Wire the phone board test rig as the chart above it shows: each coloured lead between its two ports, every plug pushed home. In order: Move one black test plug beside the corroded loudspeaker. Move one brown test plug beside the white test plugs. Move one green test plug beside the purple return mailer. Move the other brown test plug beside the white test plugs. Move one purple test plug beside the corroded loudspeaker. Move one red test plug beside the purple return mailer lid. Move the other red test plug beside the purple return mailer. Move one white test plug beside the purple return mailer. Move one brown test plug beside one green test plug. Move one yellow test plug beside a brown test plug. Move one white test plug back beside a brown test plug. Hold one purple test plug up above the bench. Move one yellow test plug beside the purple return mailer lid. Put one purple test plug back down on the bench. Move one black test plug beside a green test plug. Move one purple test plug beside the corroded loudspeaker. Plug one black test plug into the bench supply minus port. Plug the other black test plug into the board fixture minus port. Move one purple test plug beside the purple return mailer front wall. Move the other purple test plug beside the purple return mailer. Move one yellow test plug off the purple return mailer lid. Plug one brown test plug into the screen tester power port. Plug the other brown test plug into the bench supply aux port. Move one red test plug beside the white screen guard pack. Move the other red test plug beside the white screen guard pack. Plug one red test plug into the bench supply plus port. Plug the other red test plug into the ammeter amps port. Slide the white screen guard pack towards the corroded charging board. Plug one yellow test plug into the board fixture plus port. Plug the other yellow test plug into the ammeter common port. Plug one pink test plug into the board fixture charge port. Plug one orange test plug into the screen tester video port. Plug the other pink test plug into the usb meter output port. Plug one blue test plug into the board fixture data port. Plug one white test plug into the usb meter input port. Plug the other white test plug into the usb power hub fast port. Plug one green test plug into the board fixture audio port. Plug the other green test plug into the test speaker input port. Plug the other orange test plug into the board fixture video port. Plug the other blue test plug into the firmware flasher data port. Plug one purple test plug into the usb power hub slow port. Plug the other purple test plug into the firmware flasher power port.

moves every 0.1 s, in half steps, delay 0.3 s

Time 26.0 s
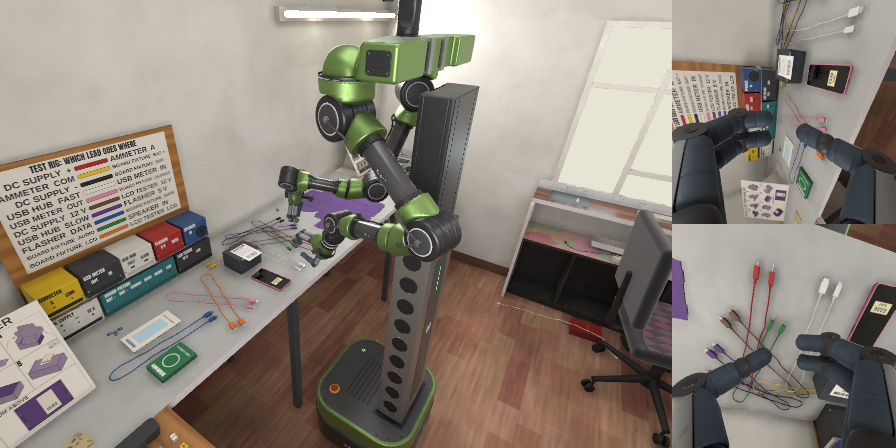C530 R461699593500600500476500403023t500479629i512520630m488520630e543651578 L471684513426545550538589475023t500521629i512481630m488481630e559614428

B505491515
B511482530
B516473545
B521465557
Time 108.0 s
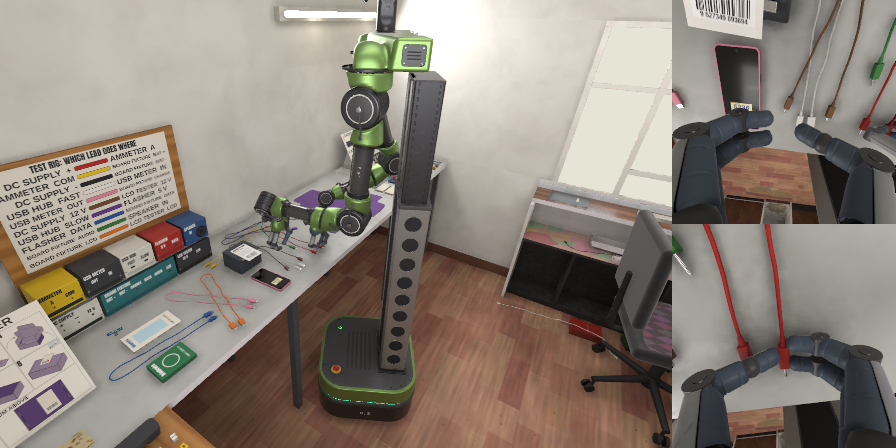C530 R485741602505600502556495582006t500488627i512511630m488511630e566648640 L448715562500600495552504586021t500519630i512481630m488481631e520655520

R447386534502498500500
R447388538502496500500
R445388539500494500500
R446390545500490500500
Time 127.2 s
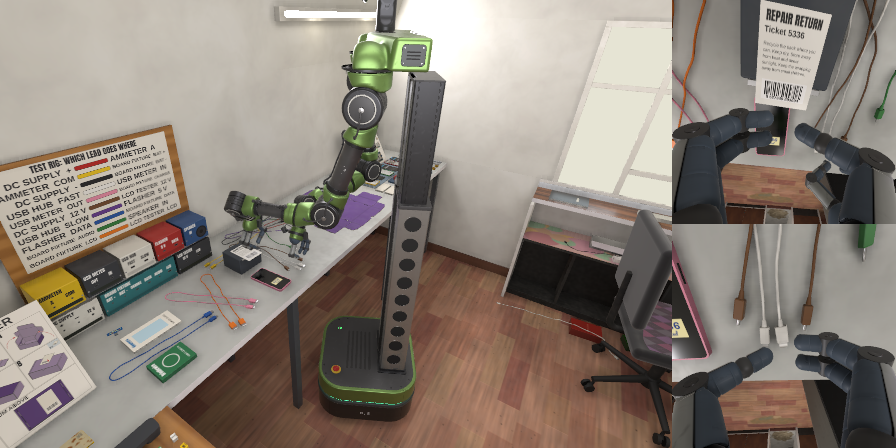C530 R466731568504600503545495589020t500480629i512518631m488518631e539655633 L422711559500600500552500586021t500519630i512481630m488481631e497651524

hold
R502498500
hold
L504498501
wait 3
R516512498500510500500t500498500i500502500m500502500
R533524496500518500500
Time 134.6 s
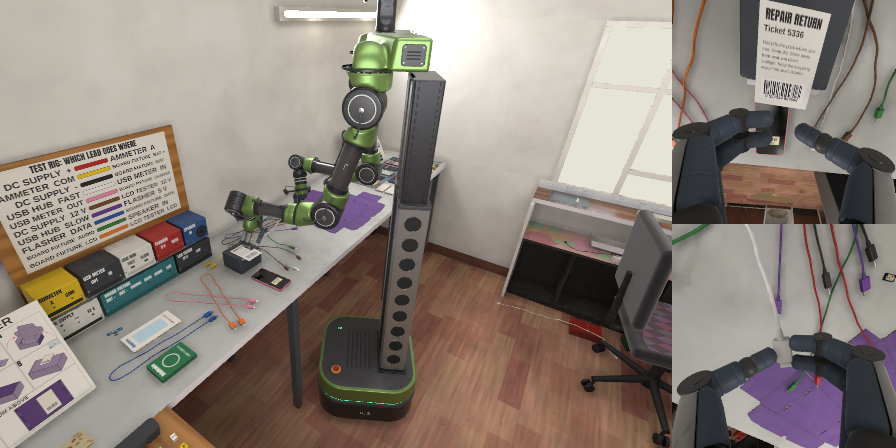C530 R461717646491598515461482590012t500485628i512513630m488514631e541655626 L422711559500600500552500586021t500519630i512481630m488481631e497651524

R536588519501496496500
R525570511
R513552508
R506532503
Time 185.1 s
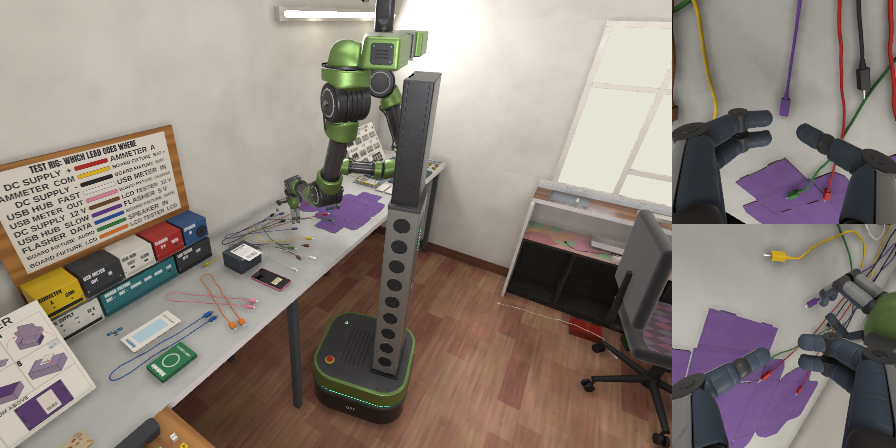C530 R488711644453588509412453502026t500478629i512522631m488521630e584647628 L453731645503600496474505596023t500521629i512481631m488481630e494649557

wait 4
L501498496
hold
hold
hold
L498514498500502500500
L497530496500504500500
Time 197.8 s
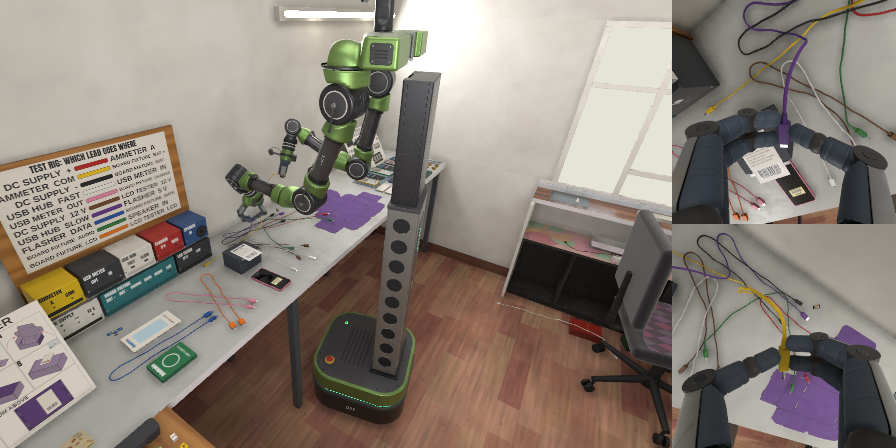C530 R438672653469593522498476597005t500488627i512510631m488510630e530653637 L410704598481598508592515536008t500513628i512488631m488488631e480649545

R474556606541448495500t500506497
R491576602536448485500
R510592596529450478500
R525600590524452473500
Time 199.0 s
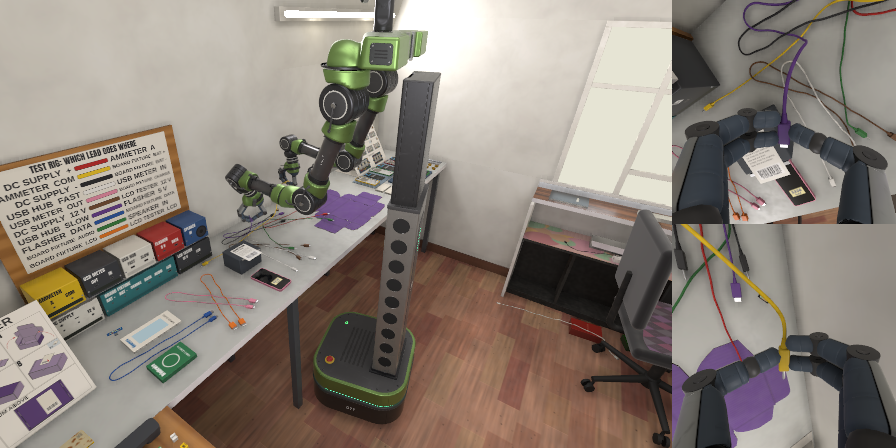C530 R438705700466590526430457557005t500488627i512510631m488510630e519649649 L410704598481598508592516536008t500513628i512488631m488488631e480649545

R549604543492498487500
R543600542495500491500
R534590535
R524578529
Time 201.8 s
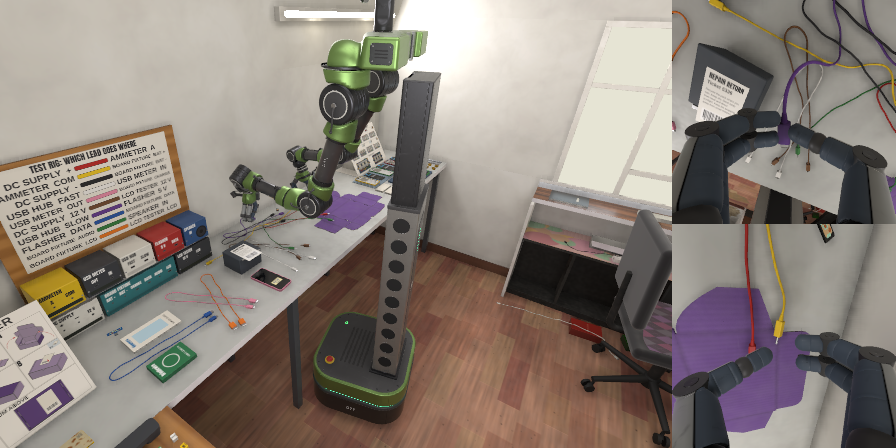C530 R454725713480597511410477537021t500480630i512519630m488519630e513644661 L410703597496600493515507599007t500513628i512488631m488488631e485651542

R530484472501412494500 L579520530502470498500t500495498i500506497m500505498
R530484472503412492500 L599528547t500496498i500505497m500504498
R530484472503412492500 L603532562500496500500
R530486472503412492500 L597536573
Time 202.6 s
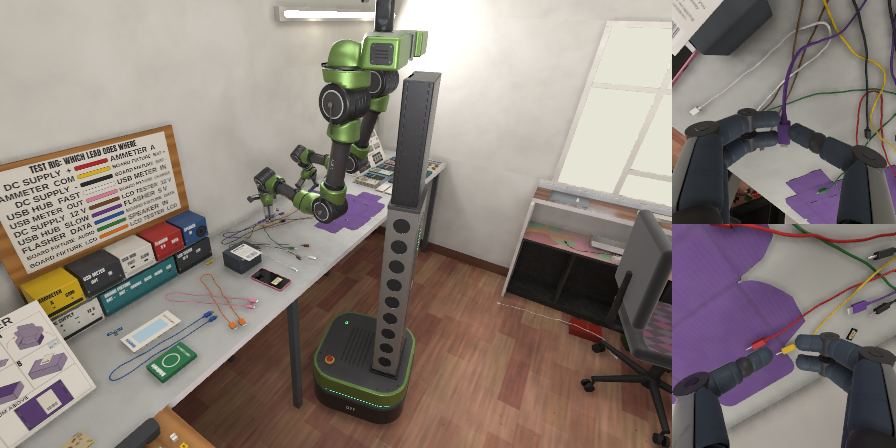C530 R464720704486599493418484445021t500480630i512519630m488519630e525651648 L430709609503600496473505596008t500513628i512488631m488488631e498654537

R530486472506412499500 L551552605t500494497i500507496m500506497
R530486472506412499500 L543558604
R530484472506412499500 L538566600
R530484470506414499500 L537578585
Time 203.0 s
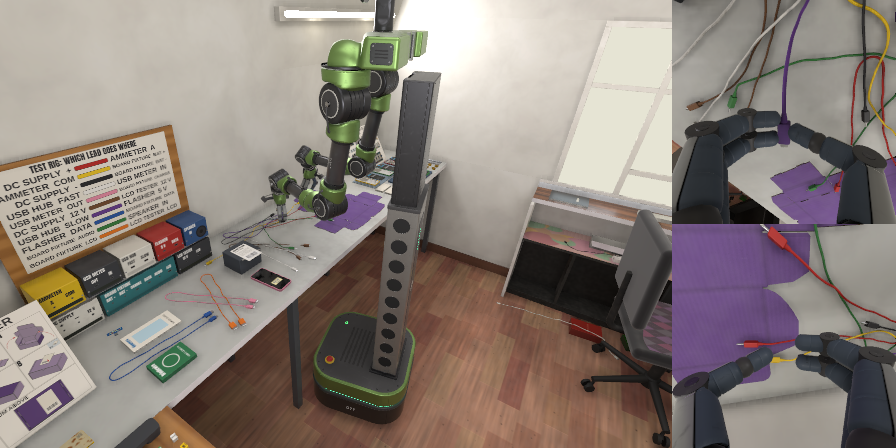C530 R468718700493599490454488412021t500480630i512519630m488519630e534654641 L441716625503600496472505596008t500513628i512488631m488488631e499653542

R530484470508414501500 L540588568
R530484470508414503500 L539588543
R530484470506414503500 L533582522
R528486473506420503500 L523566509
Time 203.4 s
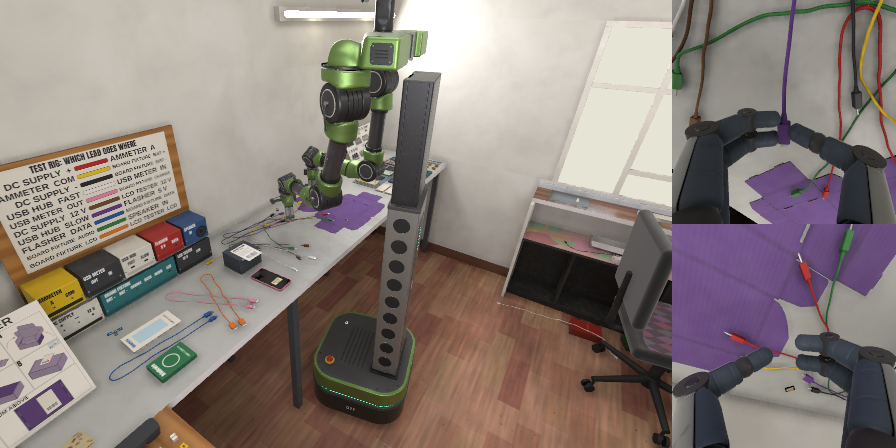C530 R473715695498600491501491400021t500480630i512519630m488519630e544655634 L447728641503600496472505596007t500513628i512488631m488488631e494651553

R523488477506430503500 L514548502
R517490480504446502500 L506528499
R512492485502460502500 Lt500496498i500505497m500504498
R507494491502476502500
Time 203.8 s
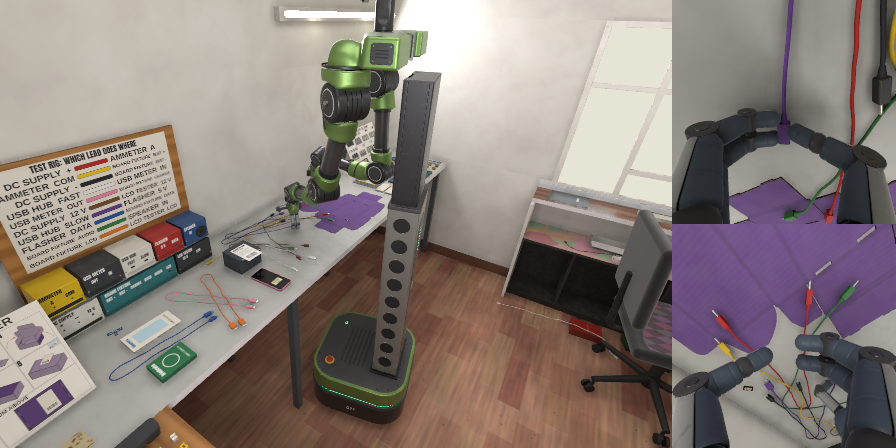C530 R477713691501600493542494409021t500480630i512519630m488519630e553655627 L452740646503600496473504596007t500513628i512488631m488488631e492648561

hold
Lt500495498i500506497m500505497
Lt500494497i500507496m500506496
hold
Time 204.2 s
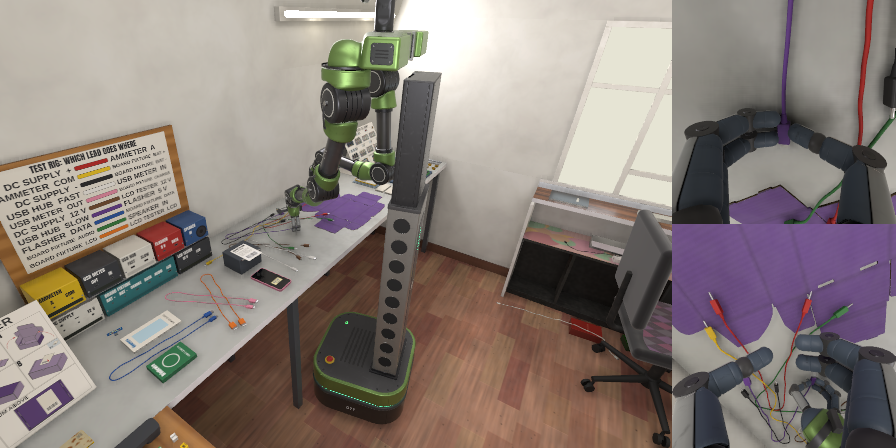C530 R479712689501600496565496424021t500480630i512519630m488519630e557654624 L453743646503600497473504596007t500513628i512488631m488488631e491647563

hold
Lt500497499i500504499m500503499
Lt500500501i500500501m500500501
Lt500502500i500498500m500499500
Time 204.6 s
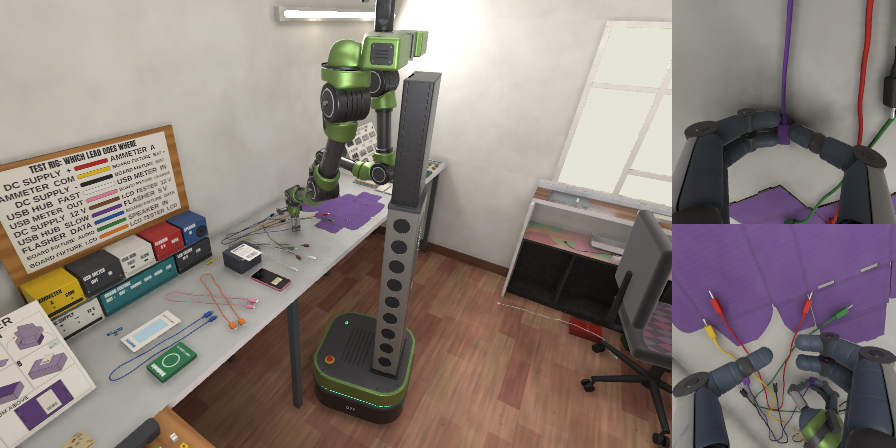C530 R479712689501600496566497425021t500480630i512519630m488519630e558654624 L453743646503600497473504596007t500512628i512488631m488489631e491647563

Lt500503500i500497500m500497500
Lt500504499i500496499m500496499
R502498498 Lt500507501i500493500m500493500
Lt500508502i500493500m500494500
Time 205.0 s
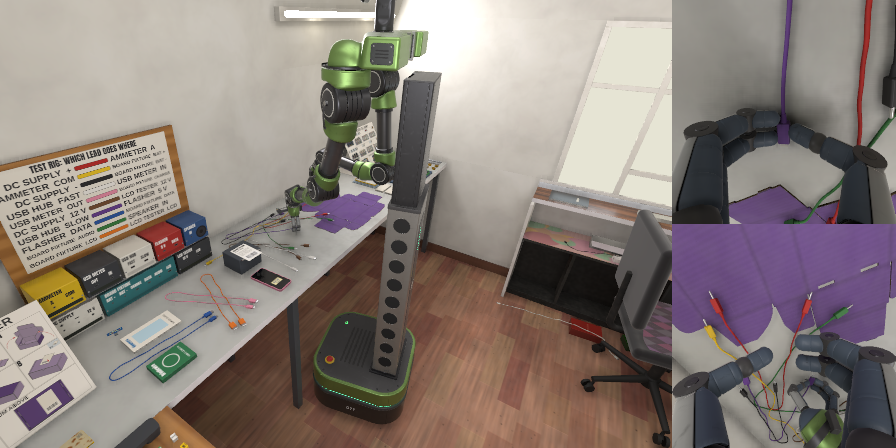C530 R479712689501600496565496424021t500480630i512519630m488519630e558654624 L453743646503600497473504596010t500514628i512487631m488487631e491647563

Lt500508503i500496500m500496500
Lt500507503i500499500
Lt500507503
R493502493
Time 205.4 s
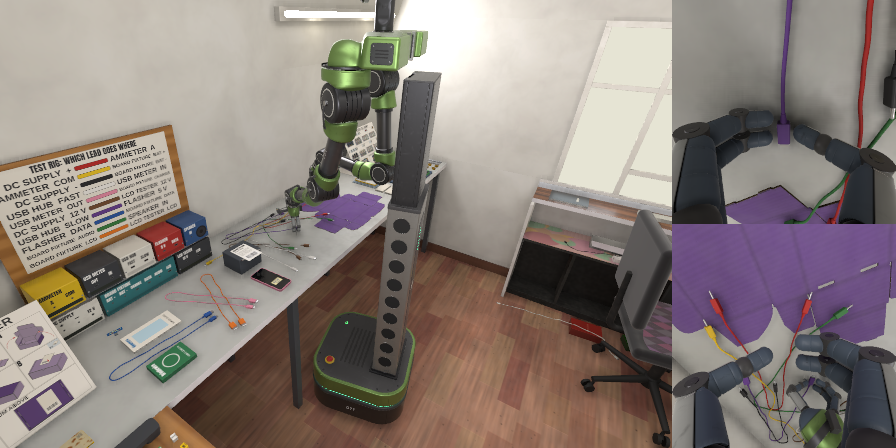C530 R479712689501600496565496424021t500480630i512519630m488519630e558654624 L453743646503600497473504596021t500519627i512480631m488481631e491647563

R478508485 L500500498t500506503
R453516472 L500492498
R427524456 L500478498t500505503
R404532443 L501458494t500504503
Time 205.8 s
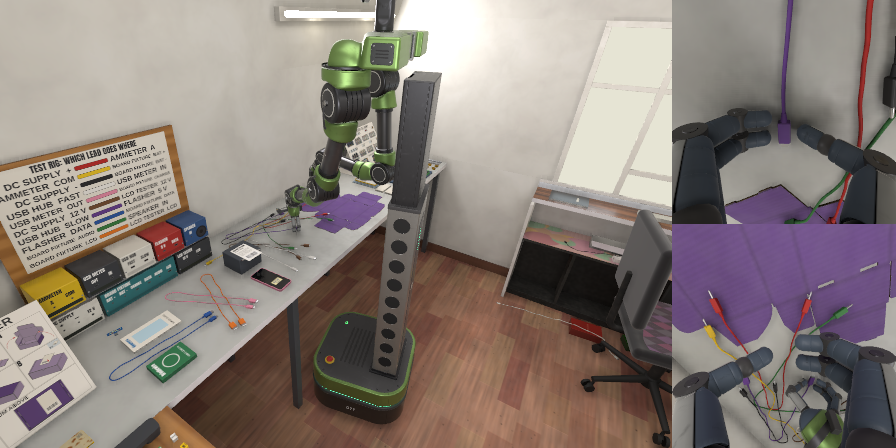C530 R479712689501600496565497424021t500480630i512519630m488519630e558654624 L453743646503600497472503596024t500522628i512480631m488480631e492647562

R388538431500500500500 L500434488t500497500
R377540424 L497420463500502500500t500495499
R373542421 L491418426500506500500t500495498
R375542421 L484428391498508500500
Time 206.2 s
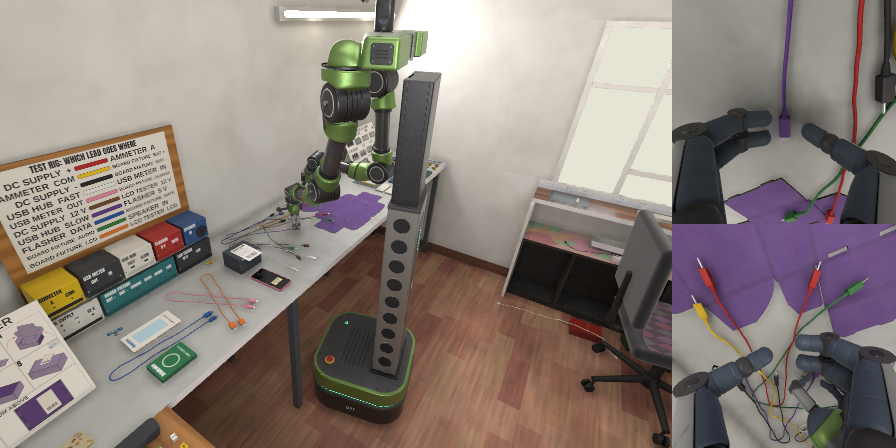C530 R467717682501600496565496424021t500480630i512519630m488519630e554655628 L453739646503600497473504596030t500527632i512480631m488480631e492648561

R384542427 L479444364498512500500t500498499
R405540439 L477458350498512500500
R435538459 L478468344500514500500
R463532475 L478472344500514500500
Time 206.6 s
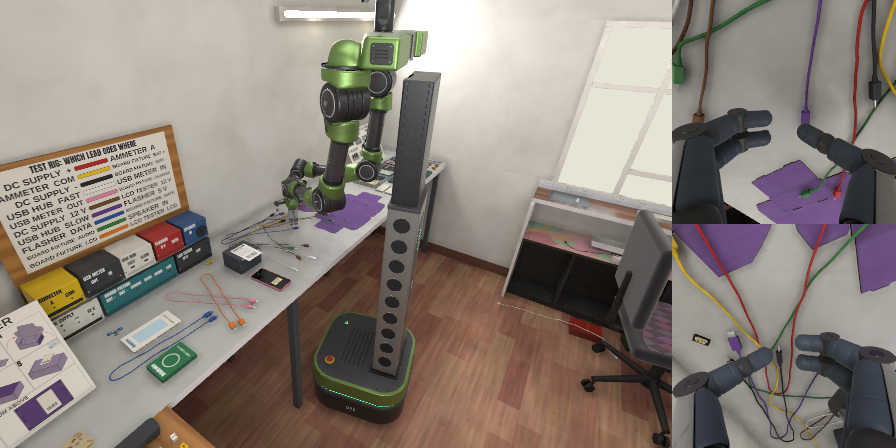C530 R446724670501600496565496424021t500480630i512519630m488519630e541655634 L451727634502600497475504597024t500522630i512480631m488480631e497652549

L478472344500514500500
R495508495 L478472344498514500500
L478472344498514500500
L478472344498514500500
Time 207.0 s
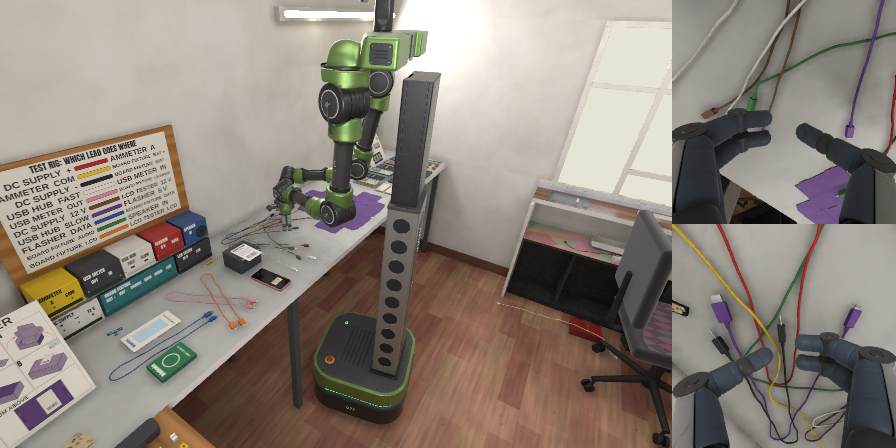C530 R436730664502600496565496424021t500480630i512519630m488519630e529653636 L447722613502600497482503598023t500521629i512480631m488480631e506655532

L477474346498514500500
L477474350498512500500
L480476360498512500500
L483480381498510500500
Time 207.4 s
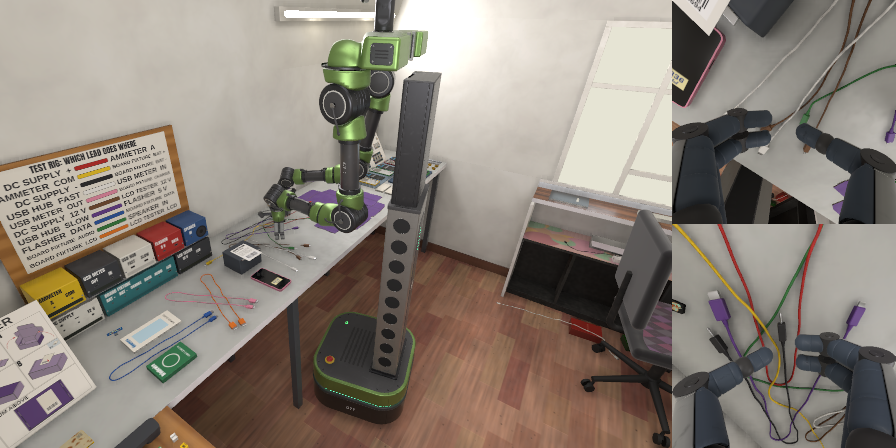C530 R435731663501600496565496424021t500480630i512519630m488519630e528653636 L443717585502600497490503599023t500521629i512480631m488480631e516655524

L488484408498508500500
L492488436
hold
hold
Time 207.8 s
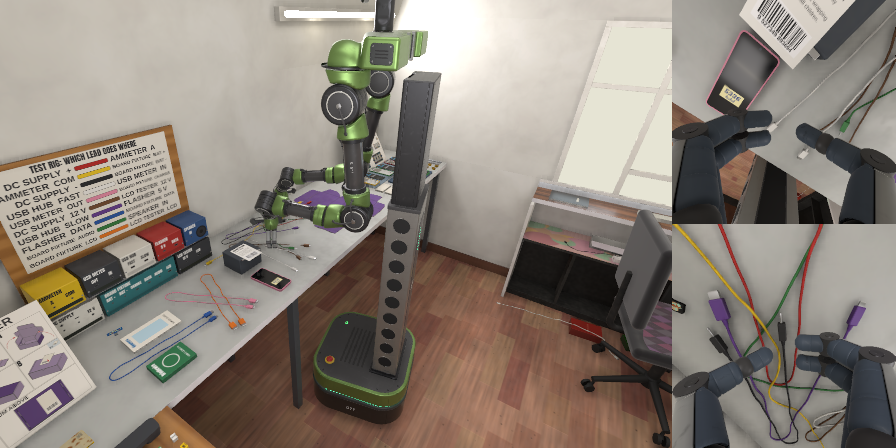C530 R435731663501600496565496424021t500480630i512519630m488519630e528653636 L439713563502600497496503600023t500521629i512480631m488480631e522654525

hold
hold
hold
hold
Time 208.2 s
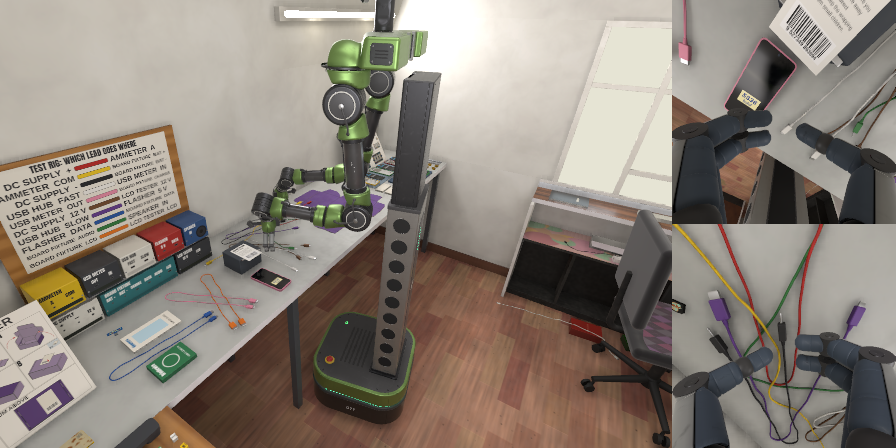C530 R435731663501600496565496424021t500480630i512519630m488519630e528653636 L439712557502600496498504600023t500521629i512480631m488480631e523654526

hold
L500500498
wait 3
R504514501t500503499i500497500m500497500
R506530501500502500500t500503498i500498499m500498499 L502500500
R508546501500504500500t500502500i500497500m500498500
R506552501t500503499i500498499m500499499
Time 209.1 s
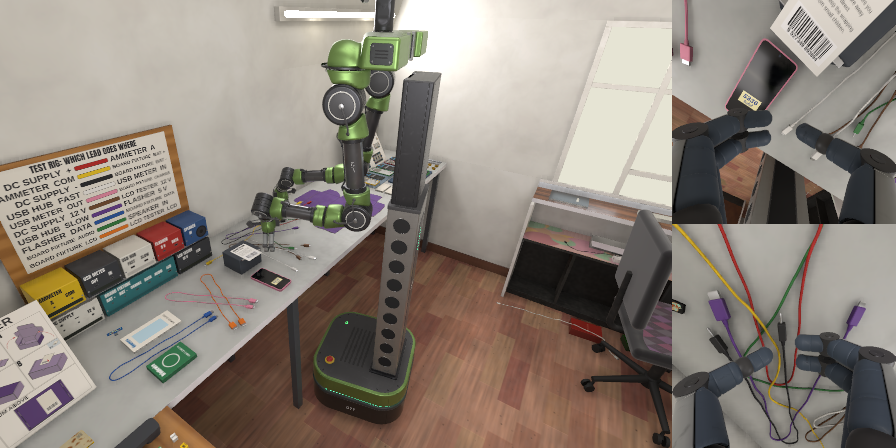C530 R435731663501600496565496424021t500480630i512519630m488519630e528653636 L438712557502600496498504600023t500521629i512480631m488480631e523654526

R504548501t500499501i500500501m500501501
R502540500t500500501i500500501m500499501
R502532500t500499501
R504526499m500499500
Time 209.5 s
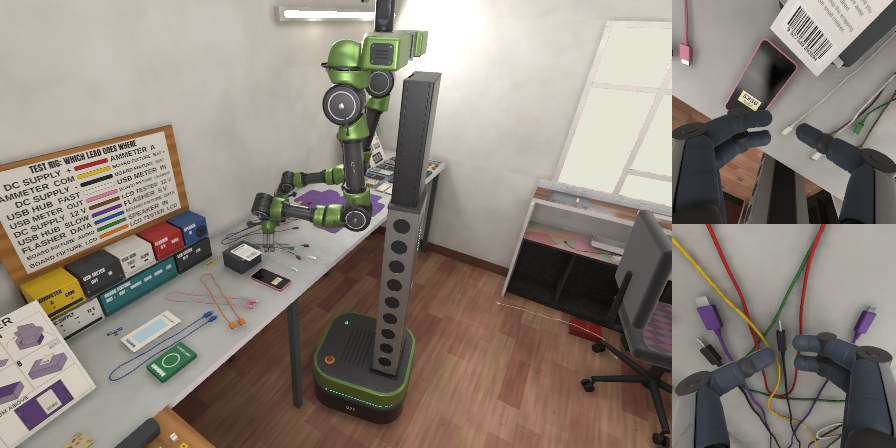C530 R436737663501600496564496423016t500483629i512516630m488517630e527653636 L438712557502600496498504600023t500521629i512480631m488480631e523654526

R502518498
hold
hold
hold
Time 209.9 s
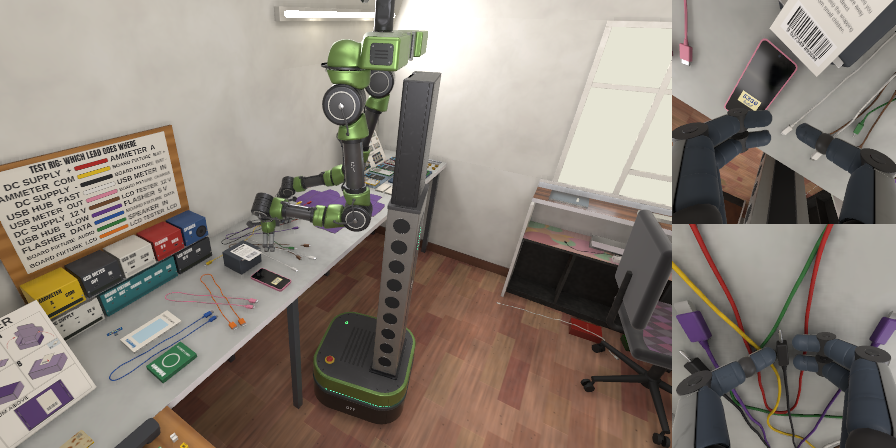C530 R436743664501600496564496423015t500484629i512516631m488516631e525652637 L438712557502600496498504600023t500521629i512480631m488480631e523654526

Rt500498502i500499499
hold
Rt500498503
Rt500503502i500495500m500495500
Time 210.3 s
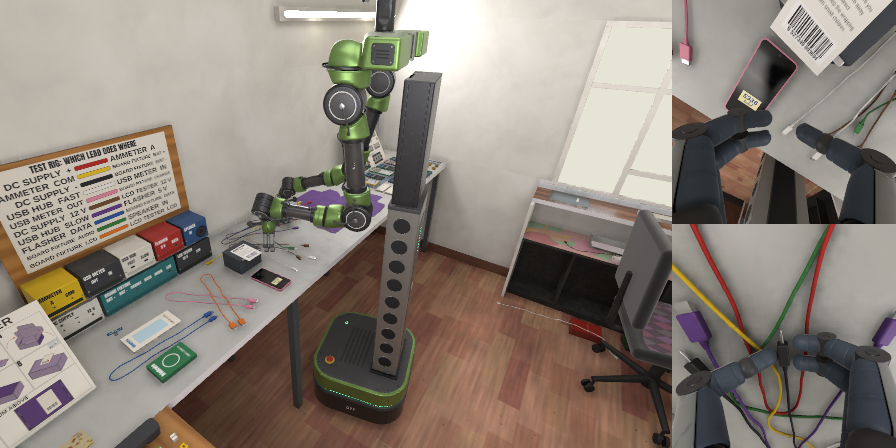C530 R436743664500600496564497423015t500484628i512517631m488516630e524652637 L439712557502600496498504600023t500521629i512480631m488480631e522654526

hold
hold
Rt500503501i500495500m500495500
Rt500500501i500499500m500499500
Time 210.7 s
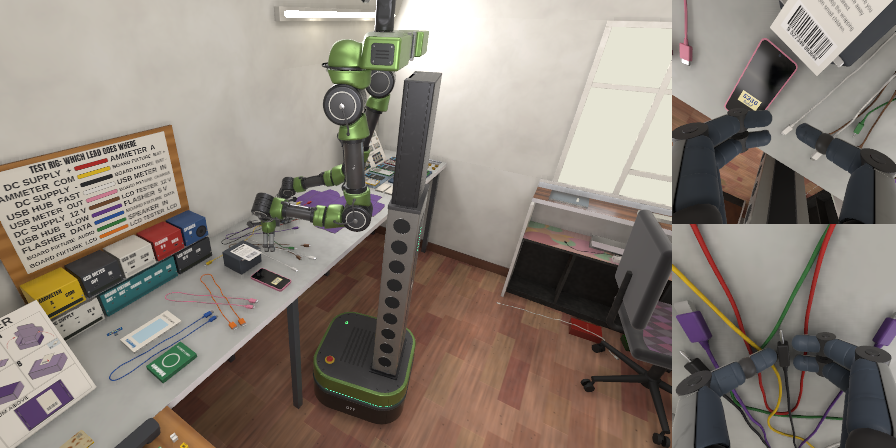C530 R435743664500600497564497423014t500485628i512516630m488516630e524652637 L438712557502600496498504600023t500521629i512480631m488480631e522654526

Rt500503499i500497498m500497498
Rt500506497i500495497m500495497
Rt500507497i500494497m500494497
hold
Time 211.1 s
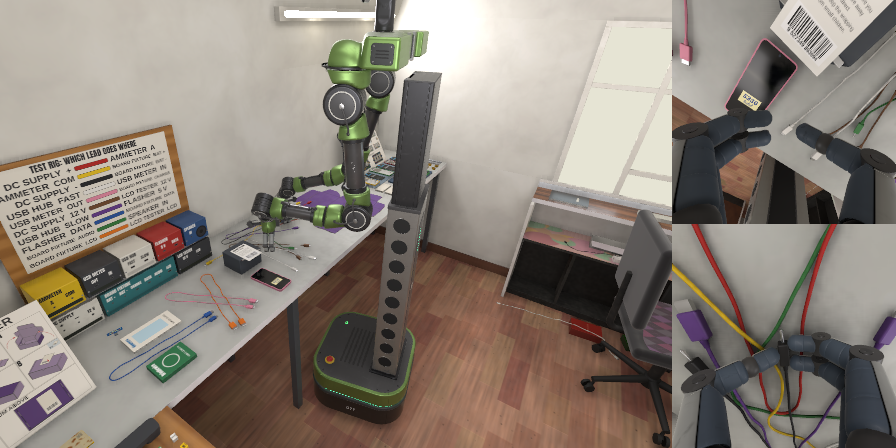C530 R435743664500600496564497423008t500487628i512512631m488512631e524652637 L438712557502600496498504600023t500521629i512480631m488480631e522654526

hold
R506508499
hold
hold
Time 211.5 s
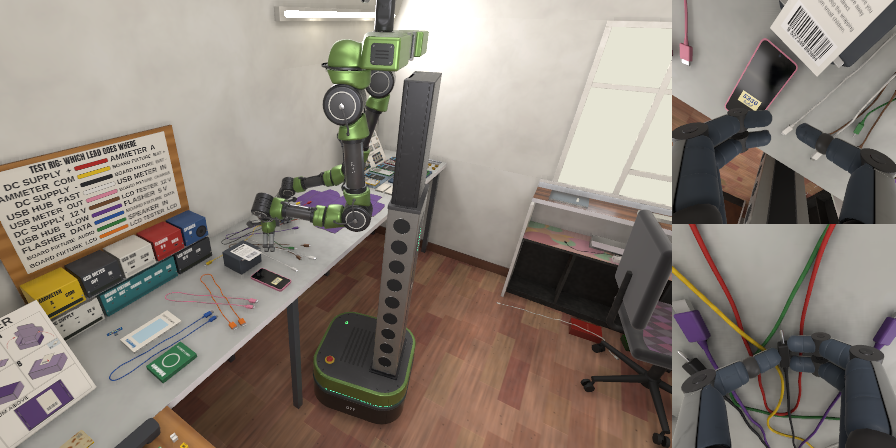C530 R435743663500600496564497423006t500488627i512512630m488512629e524652637 L438712557502600496498504600023t500521629i512480631m488480631e522654526

R506498499
R504484497
R497462494
R485440490
R474416481
R465400471
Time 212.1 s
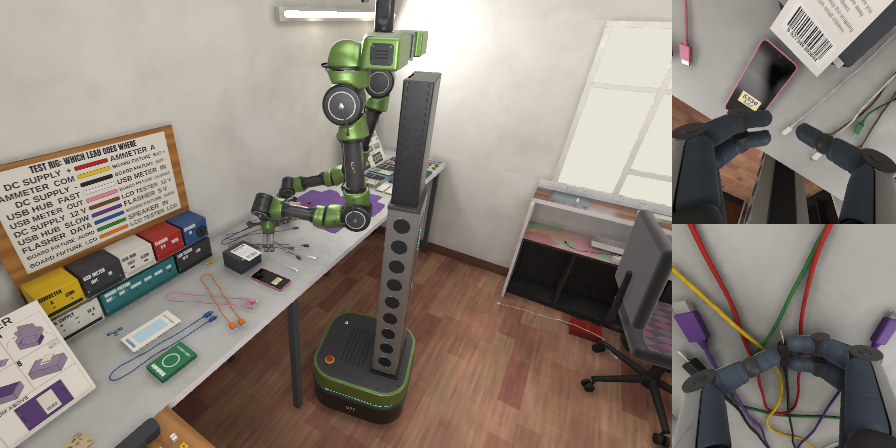C530 R436742663501600496564496423006t500488628i512512630m488512630e525652637 L438712557502600496498504600023t500521629i512480631m488480631e522654526

R456390464
R451388461
R447388459500502500500
R445390459500504500500
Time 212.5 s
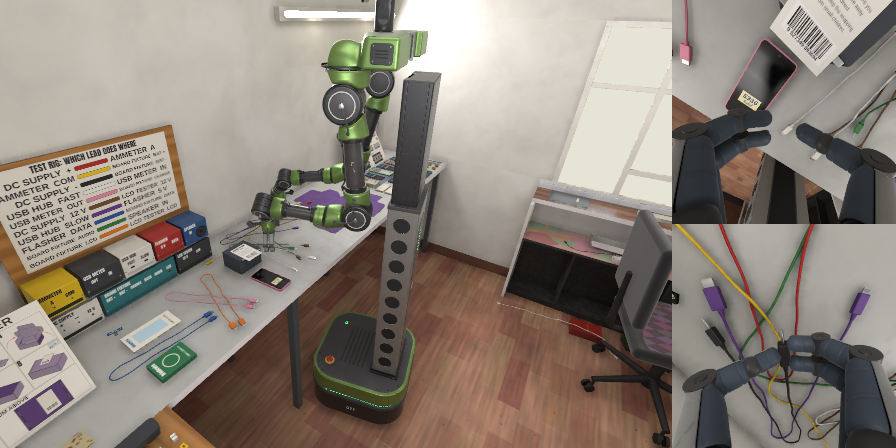C530 R431729660501600496564497423006t500488628i512512630m488512630e526653636 L438712557502600496498504600023t500521629i512480631m488480631e523654526

R445390457500506500500
R443392454498506500500
R444392452498508500500
R446394449498510498500
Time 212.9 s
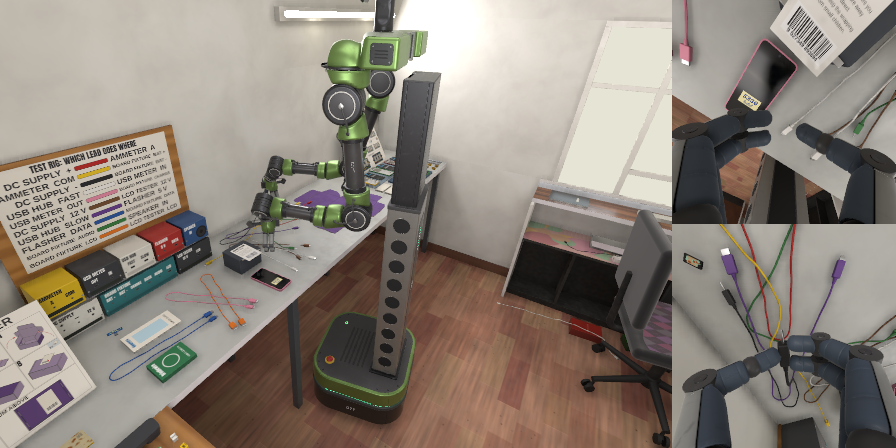C530 R422711654500600496563497422006t500488628i512512630m488512630e521651635 L438712557502600496498504600023t500521629i512480631m488480631e523654526

R455396440500514498500
R469400427500516500500
R489410414500522500500
R508422404500524500500
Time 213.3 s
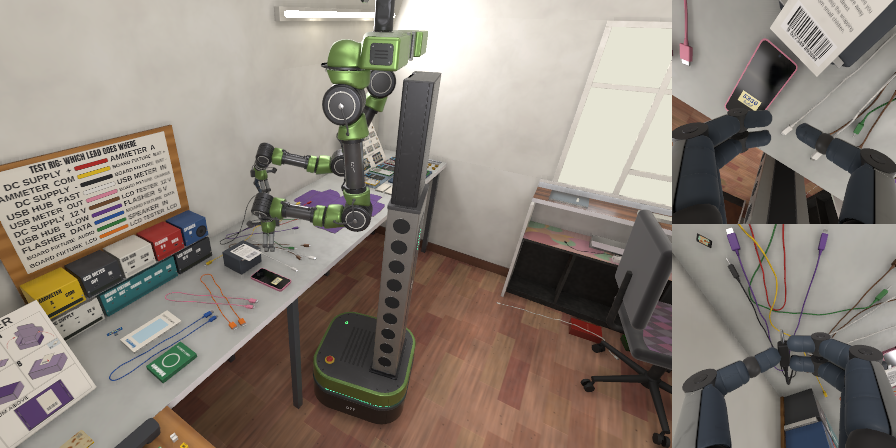C530 R413694646500600496559496420006t500488628i512512630m488512630e511648633 L438712557502600496498504600023t500521629i512480631m488480631e523654526

R526446394500530500500
R538470390500532500500
R554508396500534500500
R564540411498534498500
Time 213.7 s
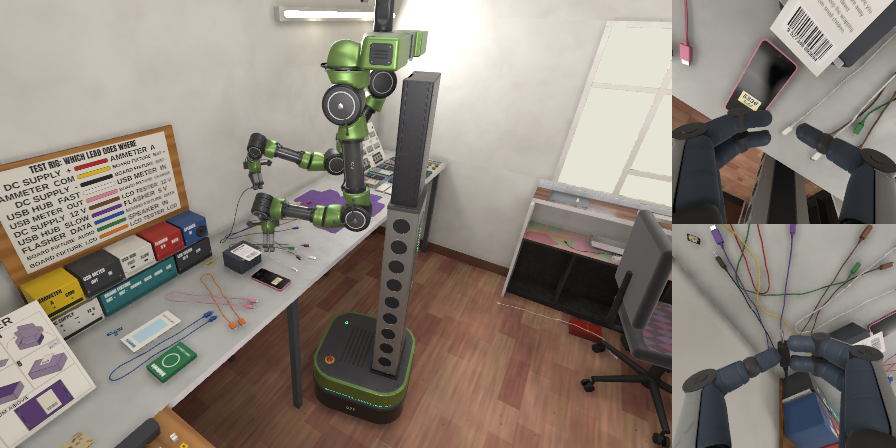C530 R411680632500600496549497413006t500488628i512512630m488512630e504645629 L438712557502600496498504600023t500521629i512480631m488480631e523654526

R572570441498530498500
R577586470498526500500
R580596492500520500500
R580600506500516500500
